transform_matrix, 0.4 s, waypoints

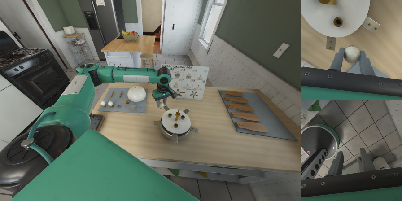R 241 -563 301, 0 0 -100, -2 -100 0, 38. L 543 203 198, 0 -1 -100, -82 57 0, 34. Base. Head 30 45. Camera 124 39 680, 61 35 -71, 50 -87 0
right matrix: 1.000 -0.019 0.004 0.241 -0.019 -1.000 -0.001 -0.563 0.004 0.001 -1.000 0.301; gripper: 0.038
left matrix: -0.574 -0.819 -0.001 0.543 -0.819 0.574 -0.009 0.203 0.008 -0.004 -1.000 0.198; gripper: 0.034
base: 0.000 0.000 0.000
head: 0.522 0.786

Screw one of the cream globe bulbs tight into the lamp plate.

right matrix: 1.000 -0.019 0.005 0.241 -0.019 -1.000 -0.002 -0.564 0.005 0.002 -1.000 0.301
left matrix: -0.156 -0.988 0.002 0.552 -0.988 0.156 -0.012 0.134 0.012 -0.004 -1.000 0.195; gripper: 0.030
